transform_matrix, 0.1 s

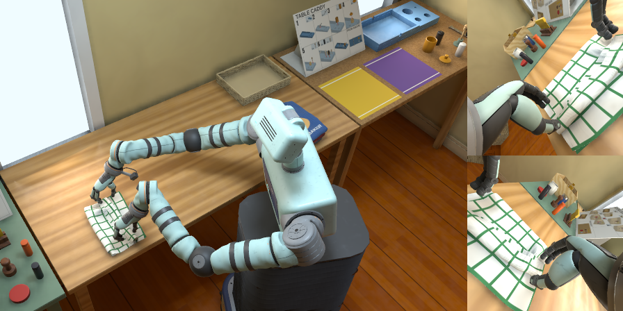R 654 -218 50, -4 -2 -100, 93 37 -5, 35, tips 12 16 105, 18 63 105, 3 63 105. L 588 -53 50, -6 -2 -100, -93 -35 6, 34, tips 13 -16 104, 18 -63 105, 4 -63 105. Base. Camera 500 943 1491, -17 -66 -73, -98 19 6
right matrix: -0.372 0.927 -0.041 0.654 0.928 0.372 -0.020 -0.218 -0.003 -0.045 -0.999 0.050; gripper: 0.035; thumb: 0.012 0.016 0.105; index: 0.018 0.063 0.105; middle: 0.003 0.063 0.105
left matrix: 0.355 -0.933 -0.059 0.588 -0.935 -0.354 -0.023 -0.053 0.000 0.064 -0.998 0.050; gripper: 0.034; thumb: 0.013 -0.016 0.104; index: 0.018 -0.063 0.105; middle: 0.004 -0.063 0.105
base: 0.000 0.000 0.000

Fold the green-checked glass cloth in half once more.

right matrix: -0.372 0.920 -0.127 0.659 0.928 0.368 -0.051 -0.215 0.000 -0.137 -0.991 0.053; thumb: 0.012 0.015 0.104
left matrix: 0.354 -0.926 -0.133 0.592 -0.935 -0.350 -0.055 -0.052 0.004 0.144 -0.990 0.053; thumb: 0.013 -0.015 0.104; middle: 0.004 -0.062 0.105
